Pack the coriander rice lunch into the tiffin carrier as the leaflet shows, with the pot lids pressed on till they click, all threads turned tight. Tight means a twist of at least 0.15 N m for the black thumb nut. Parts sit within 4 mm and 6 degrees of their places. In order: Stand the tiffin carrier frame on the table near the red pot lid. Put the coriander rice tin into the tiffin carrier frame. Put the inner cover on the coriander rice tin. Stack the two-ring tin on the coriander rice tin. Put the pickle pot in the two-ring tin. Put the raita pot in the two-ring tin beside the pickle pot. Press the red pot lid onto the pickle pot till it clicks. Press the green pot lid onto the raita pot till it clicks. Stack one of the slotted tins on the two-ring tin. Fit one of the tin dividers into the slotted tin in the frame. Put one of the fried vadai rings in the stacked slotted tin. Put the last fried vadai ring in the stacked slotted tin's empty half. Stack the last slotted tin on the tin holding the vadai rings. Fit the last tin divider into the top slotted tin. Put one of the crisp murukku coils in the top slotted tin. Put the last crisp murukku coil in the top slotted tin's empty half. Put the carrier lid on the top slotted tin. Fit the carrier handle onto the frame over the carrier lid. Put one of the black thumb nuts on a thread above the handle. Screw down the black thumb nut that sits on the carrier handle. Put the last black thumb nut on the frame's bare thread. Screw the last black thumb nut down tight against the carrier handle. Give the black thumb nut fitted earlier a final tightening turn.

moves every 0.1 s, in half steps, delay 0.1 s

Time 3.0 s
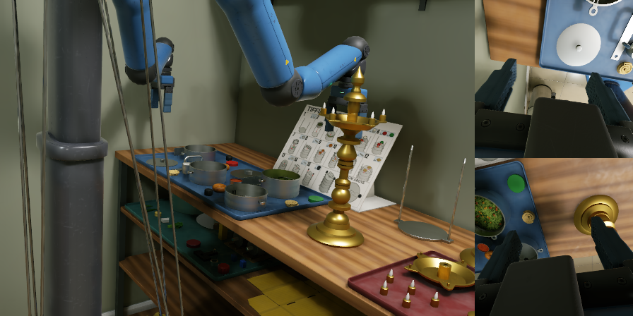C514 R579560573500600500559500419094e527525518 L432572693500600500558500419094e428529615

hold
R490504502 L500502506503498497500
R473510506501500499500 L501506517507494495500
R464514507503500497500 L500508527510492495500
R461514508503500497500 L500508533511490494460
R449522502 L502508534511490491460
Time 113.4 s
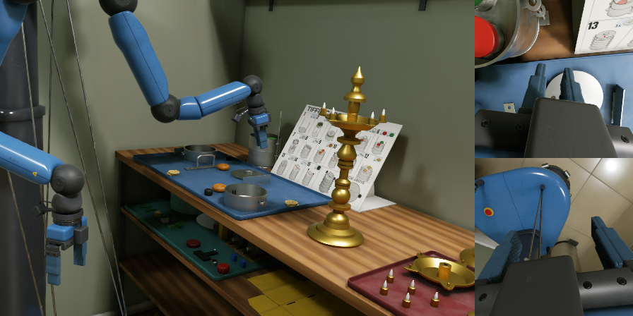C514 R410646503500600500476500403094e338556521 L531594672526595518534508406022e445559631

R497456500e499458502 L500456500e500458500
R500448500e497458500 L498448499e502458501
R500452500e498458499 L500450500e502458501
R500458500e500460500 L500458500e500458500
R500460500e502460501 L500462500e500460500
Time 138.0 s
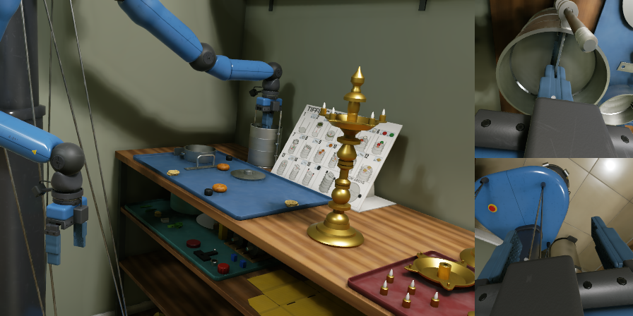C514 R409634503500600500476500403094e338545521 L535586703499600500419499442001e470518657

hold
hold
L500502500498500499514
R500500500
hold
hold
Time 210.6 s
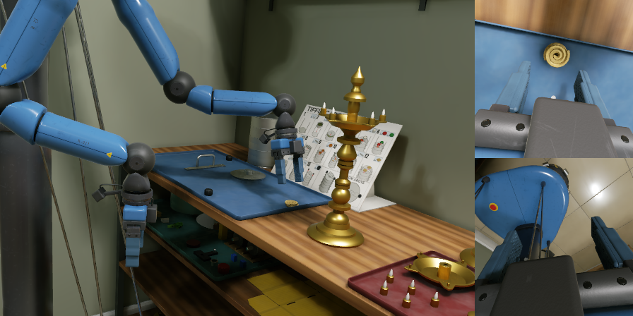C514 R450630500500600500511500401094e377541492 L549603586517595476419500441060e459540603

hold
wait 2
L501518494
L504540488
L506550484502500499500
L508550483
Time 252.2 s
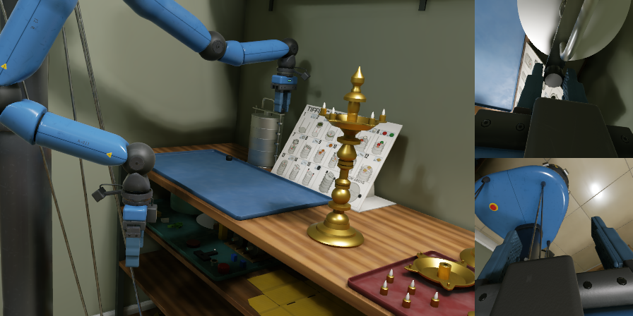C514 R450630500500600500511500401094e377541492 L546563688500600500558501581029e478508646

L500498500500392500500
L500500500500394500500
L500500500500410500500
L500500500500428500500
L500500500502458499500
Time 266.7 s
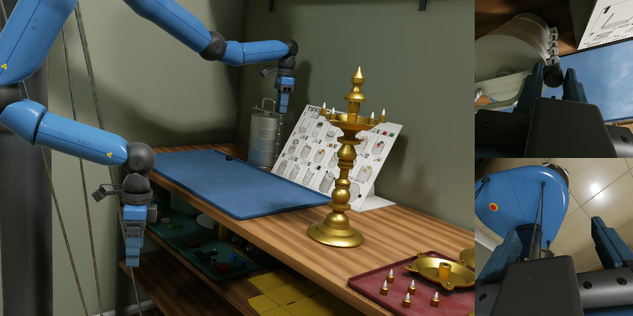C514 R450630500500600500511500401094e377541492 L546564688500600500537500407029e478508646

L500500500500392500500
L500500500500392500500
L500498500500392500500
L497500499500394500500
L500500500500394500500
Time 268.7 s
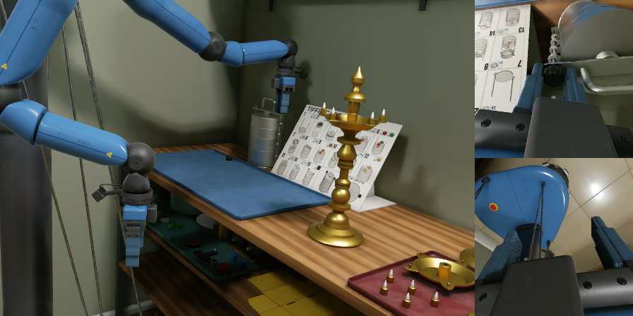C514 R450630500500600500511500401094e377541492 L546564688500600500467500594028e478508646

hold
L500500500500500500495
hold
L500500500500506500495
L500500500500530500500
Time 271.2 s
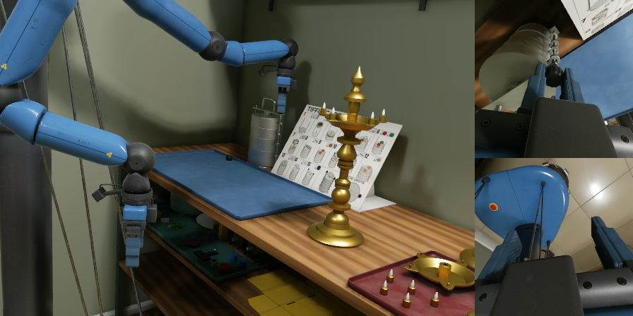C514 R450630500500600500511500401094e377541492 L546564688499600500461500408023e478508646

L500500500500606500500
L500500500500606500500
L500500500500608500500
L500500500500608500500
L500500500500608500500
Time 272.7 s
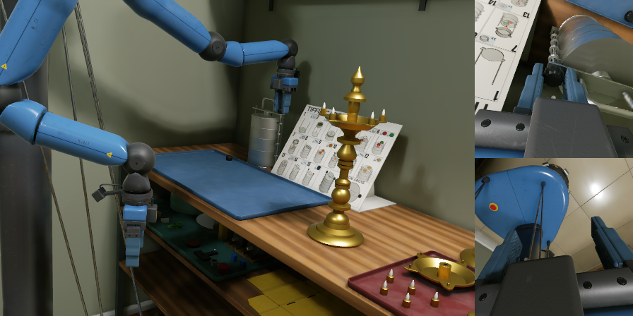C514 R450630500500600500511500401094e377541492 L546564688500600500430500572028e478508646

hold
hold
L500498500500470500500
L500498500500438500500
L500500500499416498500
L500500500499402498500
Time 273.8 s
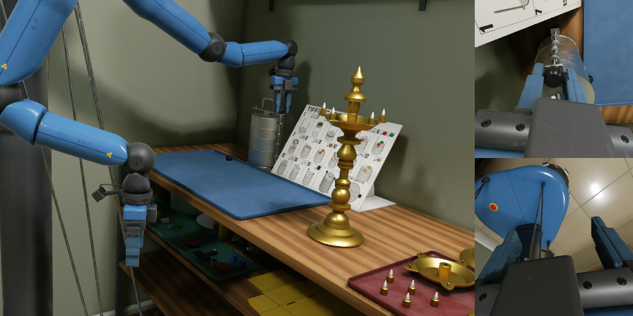C514 R450630500500600500511500401094e377541492 L546564688501600500409501459028e478509645

L500500500500392500500
L500498500500392500500
L500498500500392500500
L498500501500392500500
L498500501499394498500
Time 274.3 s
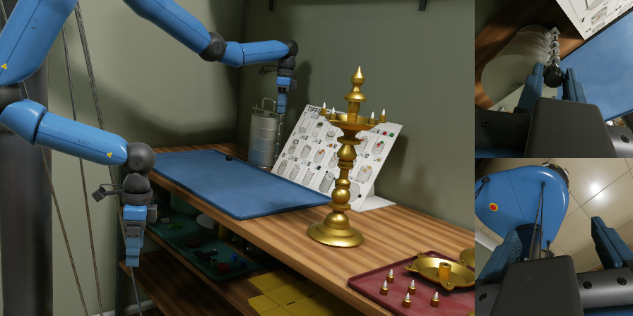C514 R450630500500600500511500401094e377541492 L546564688500600501497501400028e478508645

L500498500499394498500
L499500498498392501500
L499500498500392500500
L500500500500392500500
L500500500500392500500
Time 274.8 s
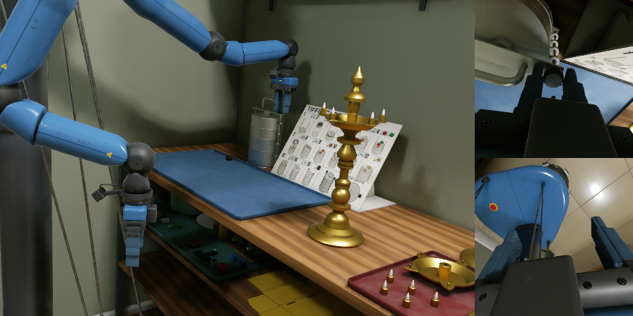C514 R450630500500600500511500401094e377541492 L546564688500600501578501437028e478508646

L500498500500394500500
L499500498500394500500
L500498500499392498500
L500498500499392498500
L498500501500392500500
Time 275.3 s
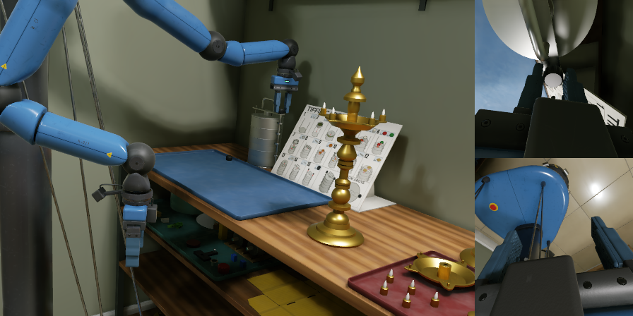C514 R450630500500600500511500401094e377541492 L546564688500600500590500543028e478508646

L499500498500394500500
L500498500500392500500
L500500500500392500500
L500500500500396500500
L500500500500410500500
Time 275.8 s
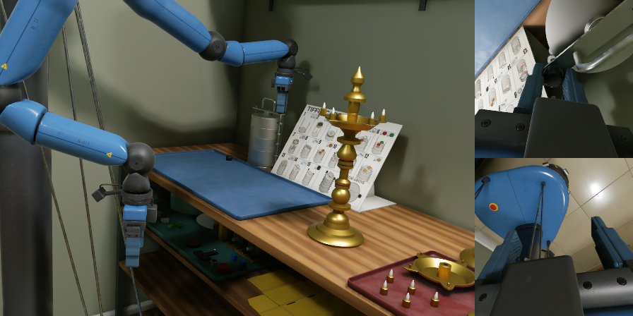C514 R450630500500600500511500401094e377541492 L546564688500600500511500599028e478508646

L500498500500428500500
L500498500500458500500
L499500498500486500500
hold
L500500500500500500495
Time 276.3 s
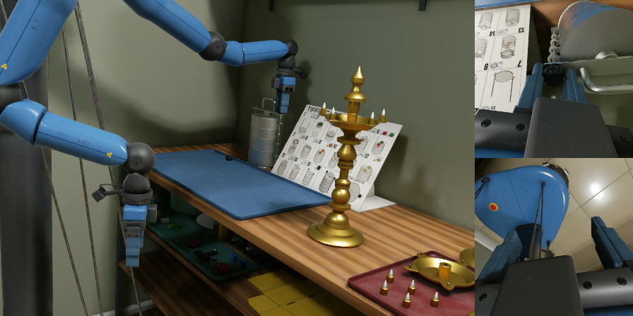C514 R450630500500600500511500401094e377541492 L546564688500600500467500594028e478508646

hold
L500498500
hold
hold
L500500500500500500495
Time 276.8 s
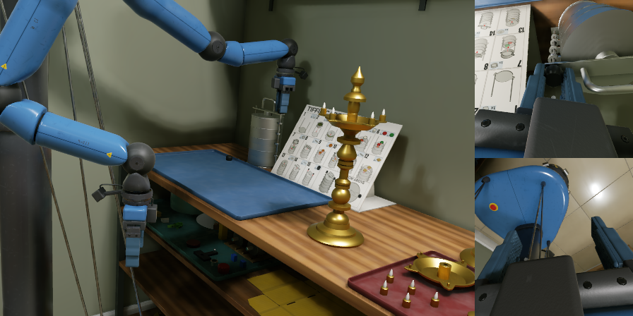C514 R450630500500600500511500401094e377541492 L546564688500600500467500594024e478508646

hold
hold
L500500500500506500500
L500500500500530500500
L500500500500558500500
L500500500500584500500
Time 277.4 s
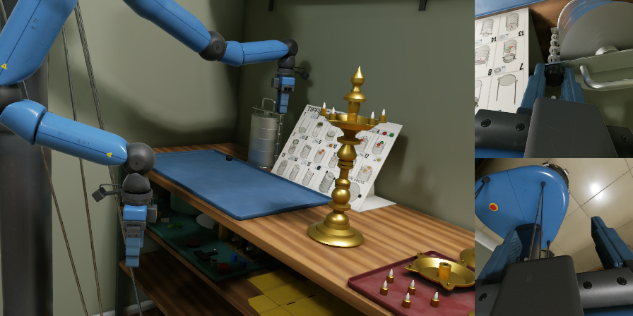C514 R450630500500600500511500401094e377541492 L546564688500600500489500599024e478508646

L500500500500600500500
L500500500500606500500
L500500500500606500500
L500500500500606500500
L500500500500608500500
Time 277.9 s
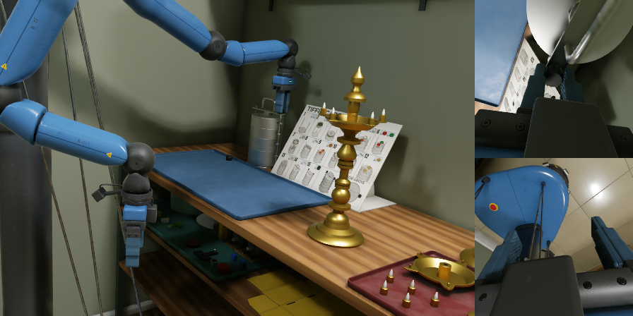C514 R450630500500600500511500401094e377541492 L546564688499600500577501564024e478507646

L500500500500608500500
L500500500500608500500
L500500500500608500500
L500500500500606500500
L500500500500606500500
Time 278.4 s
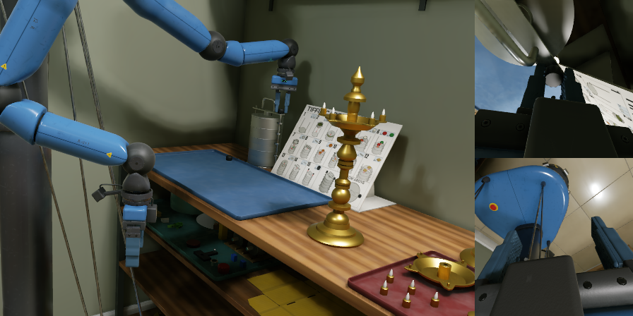C514 R450630500500600500511500401094e377541492 L546564688499600500595501468024e478508646

L500500500500608500500
L500500500500608500500
L500498500500608500500
L500498500500608500500
L500498500500608500500
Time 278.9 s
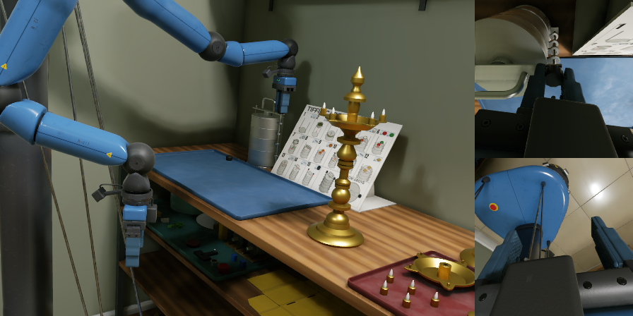C514 R450630500500600500511500401094e377541492 L546564688500600500521501402024e478508645

L500498500500606500500
L500498500500606500500
L500498500500608500500
L500498500500608500500
L500498500500606500500
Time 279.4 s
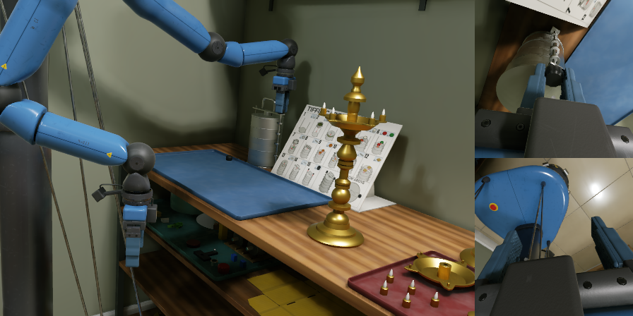C514 R450630500500600500511500401094e377541492 L546564688500600500428500430024e478509646

L500498500500608500500
L500498500500608500500
L500498500500608500500
L500498500500608500500
L500498500500604500500
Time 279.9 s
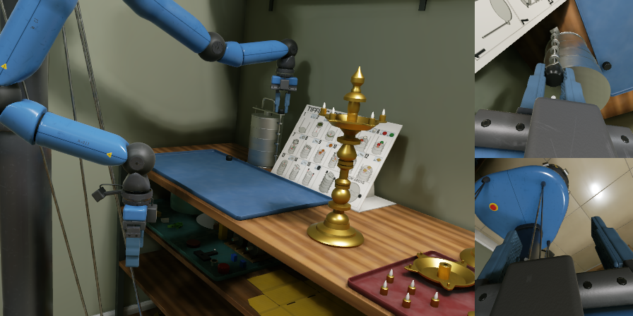C514 R450630500500600500511500401094e377541492 L546564688500600500403500525024e478508646

L500498500500592500500
L500498500500572500510
L500498500500542500505
hold
hold
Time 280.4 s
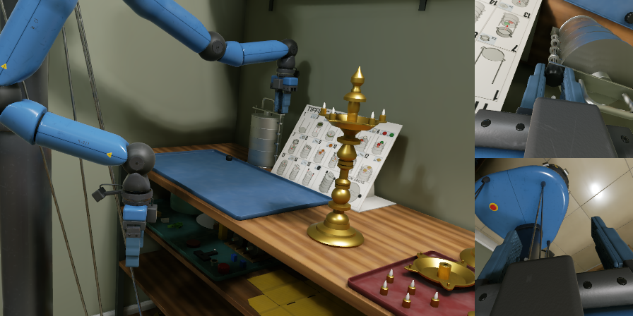C514 R450630500500600500511500401094e377541492 L546564688500600500430500572024e478508646

hold
hold
hold
hold
hold
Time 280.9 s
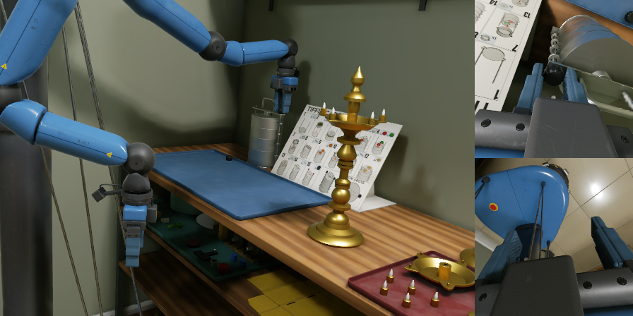C514 R450630500500600500511500401094e377541492 L546564688500600500430500571029e478508646

hold
L499482498
L499466498500498500512
L496468493502492499500
L491478487502486499500
L486488483501480497500
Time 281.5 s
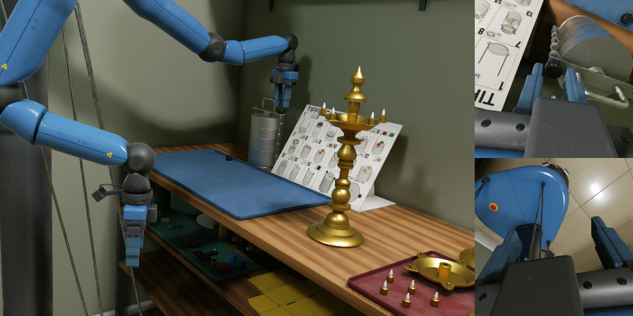C514 R450630500500600500511500401094e377541492 L545558686501600500426500567036e477510645

L483492482501476497500
L481494482501472497500
L479494483502468496500
L476498485502466496500
L474502486499466496500
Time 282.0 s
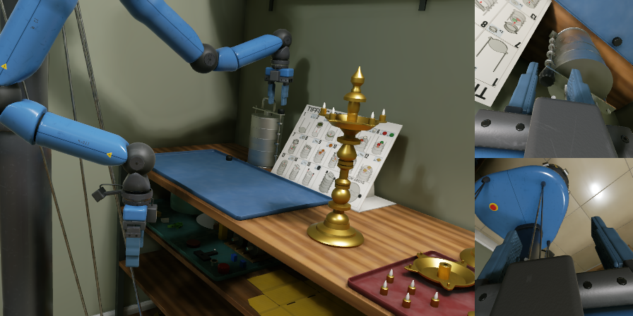C514 R450630500500600500511500401094e377541492 L540556681504600503410503544041e471520640

L473504492499464496500
L472506495499464496500
L473510496499464496500
L474514498499464496500
L474514501498464497500
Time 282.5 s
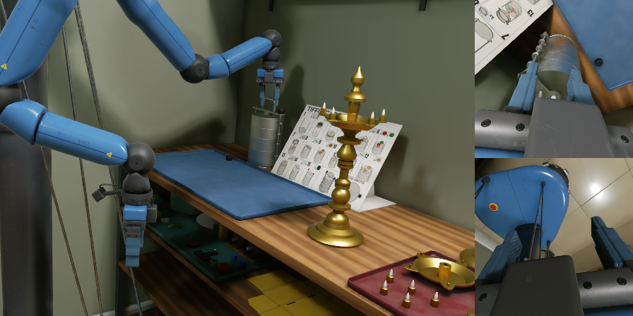C514 R450630500500600500511500401094e377541492 L532558680508600505401507511041e464528638

L474514501498464497500
L472516502499462498500
L472516505499462498500
L472516505496464498500
L472516505496464498500
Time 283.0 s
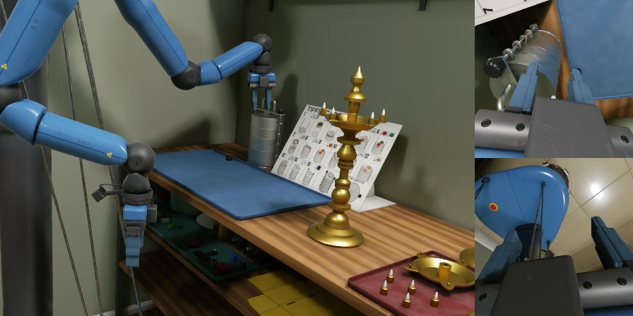C514 R450630500500600500511500401094e377541492 L525563681509599506404510476041e458534636

L472516505497464499500
L473516506497464499500
L472518509496464501500
L472518509496464501500
L475518510497464502500
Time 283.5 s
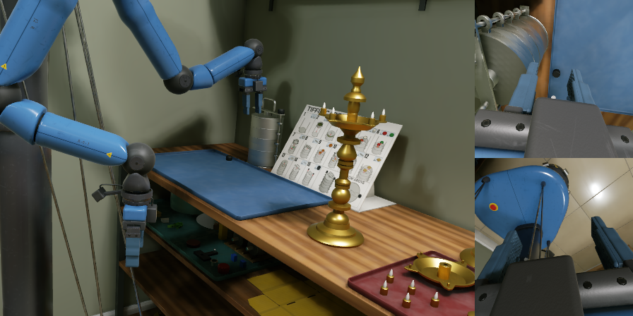C514 R450630500500600500511500401094e377541492 L517567683507600505418509444041e453537635

L476520511497464502500
L477520513496464501500
L480522513497464499500
L482524517498464501500
L482524517497464502500
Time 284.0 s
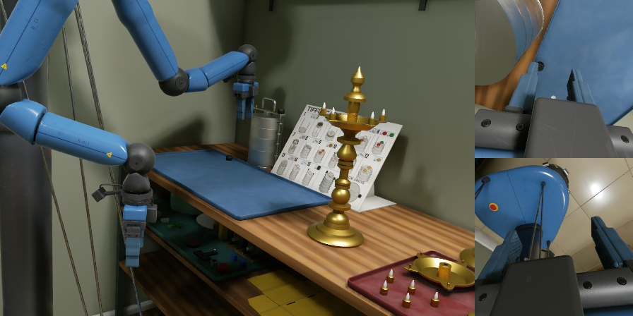C514 R450630500500600500511500401094e377541492 L511573686505600504442506419041e449539636

L483524518497464499500
L483526518497462499500
L485526520498462501500
L486526522498464501500
L486528522498464501500
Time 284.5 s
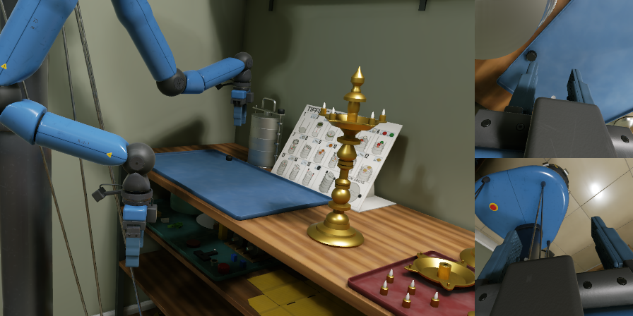C514 R450630500500600500511500401094e377541492 L507581692503600503474504403041e448539637

L487528521497464499500
L487528521497464499500
L487528521500464500500
L487528521500464500500
L488528522498464501500
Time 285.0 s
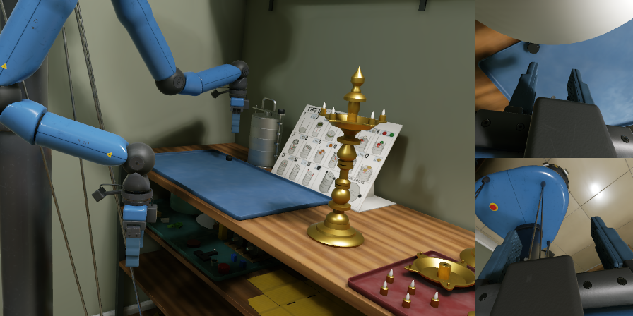C514 R450630500500600500511500401094e377541492 L504589698502600502509502400041e446538640

L490528524498464501500
L491530523498464501500
L490530521500464500500
L490528521500464500500
L492524520498468501500
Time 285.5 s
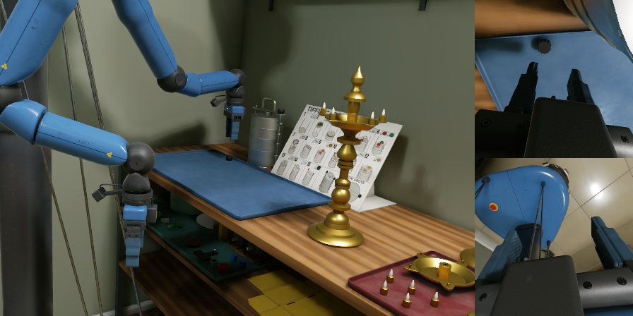C514 R450630500500600500511500401094e377541492 L501597704500600501543501410041e447536644

L494522516498472501500
L496518512500476500500
L495514511500482500500
L497506507
hold
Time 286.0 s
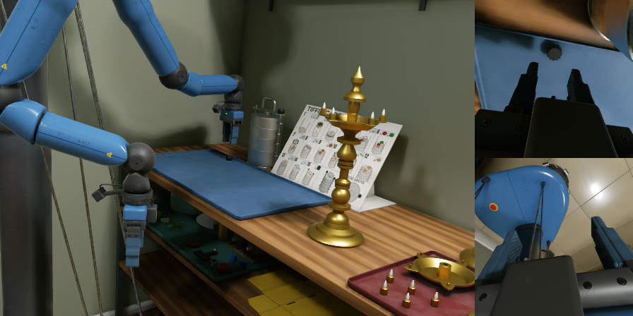C514 R450630500500600500511500401094e377541492 L500602707500600500559500419041e448534647

hold
hold
L503522501
L504546502
L504554502500498500500
L505552504
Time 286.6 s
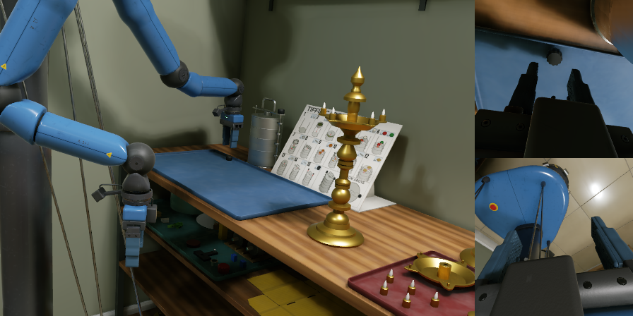C514 R450630500500600500511500401094e377541492 L500608707499600500559500419041e450532649

L504548502
L502538499
L499522498
hold
hold
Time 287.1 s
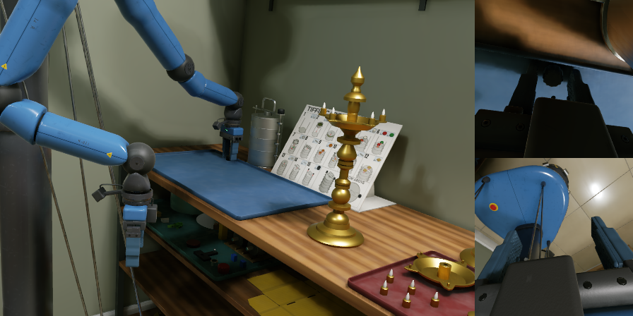C514 R450630500500600500511500401094e377541492 L501618707500600500560500420041e453528652

L500498500502500499495
hold
hold
hold
L500500500500500500495
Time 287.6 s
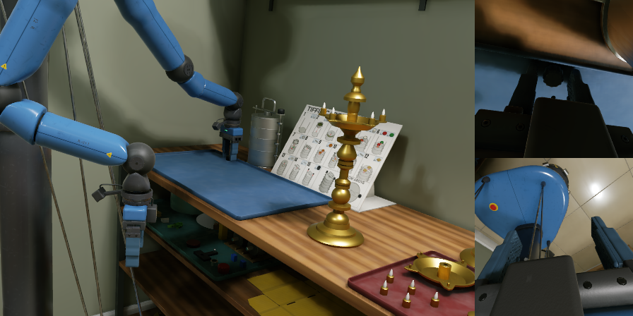C514 R450630500500600500511500401094e377541492 L501618708500600501560501420036e452528652

hold
L500498500500500500495
hold
L500500500500500500495
hold
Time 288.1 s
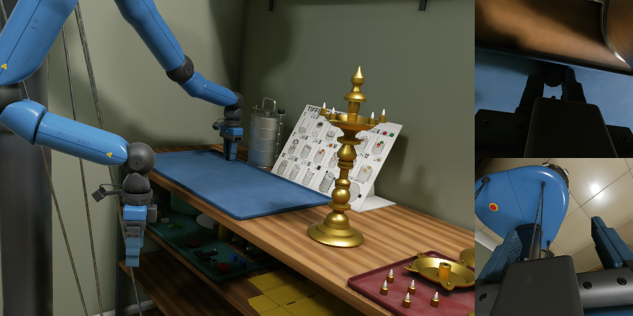C514 R450630500500600500511500401094e377541492 L501618708500600501560501420024e452528652

L500500500500500500495
hold
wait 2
L500478500
L500458500
L500454500
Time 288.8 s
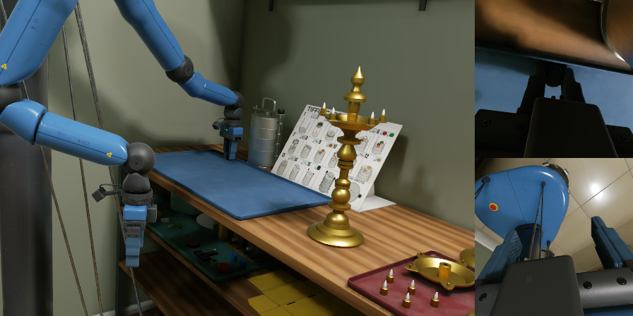C514 R450630500500600500511500401094e377541492 L501615708500600501560501420024e451531650

L498456501498498501500
L501452504498494501500
L502444506500488500500
L506426508500480500500
L508410512500474500500
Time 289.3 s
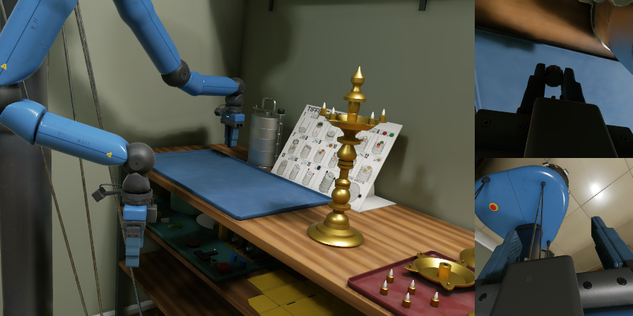C514 R450630500500600500511500401094e377541492 L501601709500600501565501424024e449532648

L514400514499470498500
L519400514499468498500
L522404514500466500500
L527408515498464501500
L535414520498464501500
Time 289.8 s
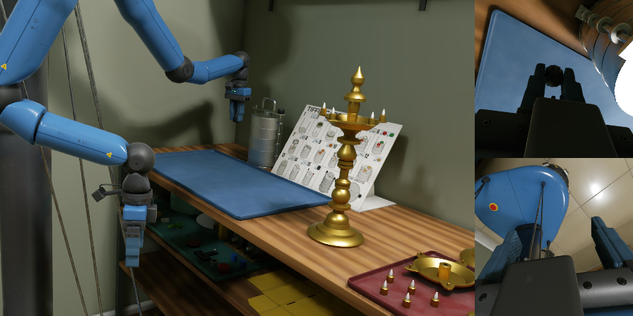C514 R450630500500600500511500401094e377541492 L506574712501600501585500447024e454526653

L539426522498464501500
L546442525500466500500
L551458526500470500500
L547480526500476500500
L539496522502484499500
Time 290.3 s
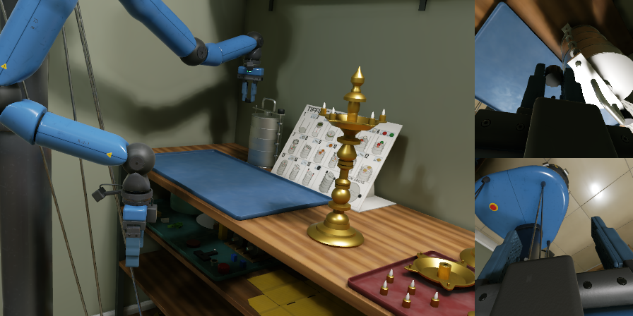C514 R450630500500600500511500401094e377541492 L518558719499600500597500476024e465508662

L532506519502490499500
L527508515502492499500
L516504509
hold
hold
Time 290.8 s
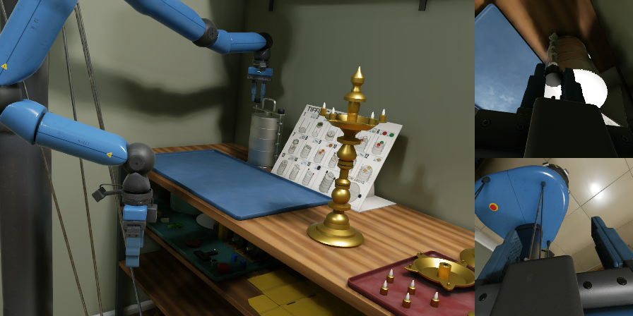C514 R450630500500600500511500401094e377541492 L525559723500600501599500484024e469497665

hold
L498502489
L496506476497500499500
L495508474
L495504479
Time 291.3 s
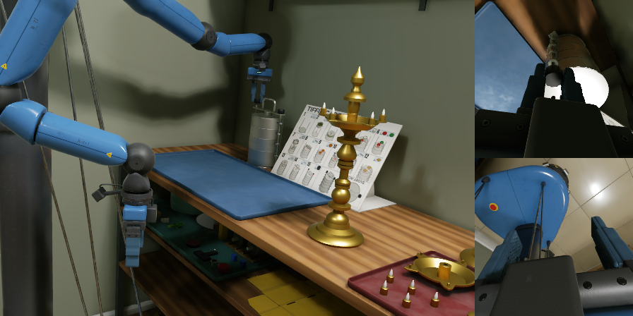C514 R450630500500600500511500401094e377541492 L524560720500600500599500484024e468503662

L497506488
L499508496
L500510500
L500510500
L500508500
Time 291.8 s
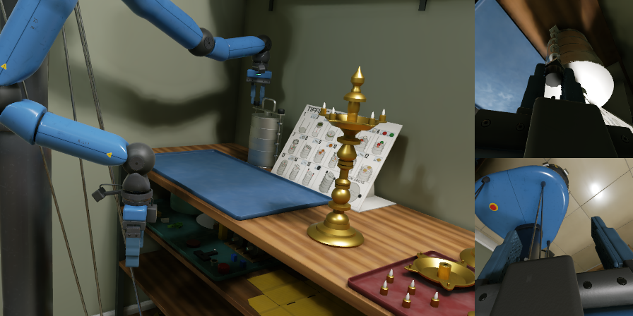C514 R450630500500600500511500401094e377541492 L524562718500600500599500484024e467506661

hold
hold
L500500500500528500500
L500500500500558500500
L499500498500578500500
